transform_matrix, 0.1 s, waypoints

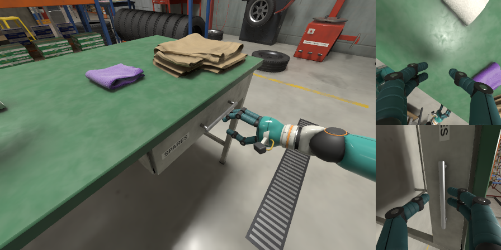R 530 -135 724, 62 72 -33, 22 25 94, 35, tips 0 -26 145, 12 26 147, -12 25 146. L 395 344 980, 2 -3 -100, 100 5 2, 41, tips 0 30 146, 12 -28 147, -12 -28 146. Base. Head 0 43. Camera 191 0 1040, 73 0 -68, 0 -100 0
right matrix: -0.758 0.215 0.615 0.530 0.652 0.250 0.716 -0.135 0.000 0.944 -0.330 0.724; gripper: 0.035; thumb: 0.000 -0.026 0.145; index: 0.012 0.026 0.147; middle: -0.012 0.025 0.146
left matrix: -0.048 0.999 0.018 0.395 0.998 0.049 -0.029 0.344 -0.030 0.017 -0.999 0.980; gripper: 0.041; thumb: 0.000 0.030 0.146; index: 0.012 -0.028 0.147; middle: -0.012 -0.028 0.146
base: 0.000 0.000 0.000
head: 0.000 0.749

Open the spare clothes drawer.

right matrix: -0.760 0.232 0.607 0.540 0.650 0.276 0.708 -0.124 -0.003 0.933 -0.360 0.721; gripper: 0.029; thumb: 0.000 -0.021 0.144; index: 0.012 0.021 0.146; middle: -0.012 0.022 0.145
left matrix: -0.048 0.999 0.021 0.395 0.998 0.049 -0.029 0.343 -0.030 0.020 -0.999 0.980; gripper: 0.042; index: 0.012 -0.029 0.146; middle: -0.012 -0.029 0.146
